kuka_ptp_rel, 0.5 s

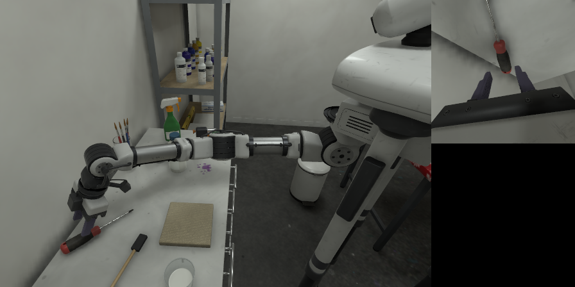R joints -39 82 -64 52 -119 79 169, 579 698 940, 13 44 -89, -98 -9 -19, 50. Torso joints 609. Camera 55 643 1463, 64 -53 -56, -63 -78 1

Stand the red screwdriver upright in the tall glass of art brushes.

PTP_REL {A1 -1.87, A2 -3.30, A3 -1.56, A4 -4.44, A5 -1.32, A6 -5.84, A7 -2.24}
GRIP(47.0)
